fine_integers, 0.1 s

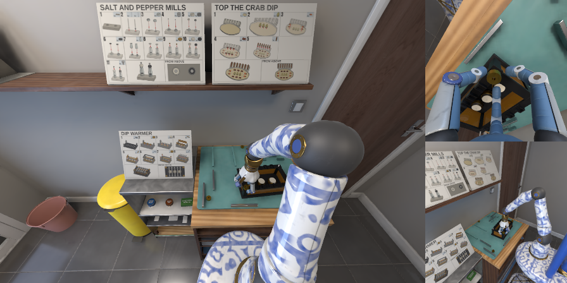R 424 -27 107, 0 0 -100, 97 26 0, 42, tips 0 -27 147, 24 14 146, -27 17 147. Base. Camera 25 150 754, 76 -1 -65, -2 -100 0
42448,-2718,10665,-19123,-24899,-16,4166,0,-2746,14675,2387,1384,14649,-2673,1654,14743,0,0,0

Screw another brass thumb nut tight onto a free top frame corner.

42255,-2712,10743,-19130,-24908,-15,3987,0,-2686,14661,2350,1395,14678,-2473,1354,14643,-21,13,6
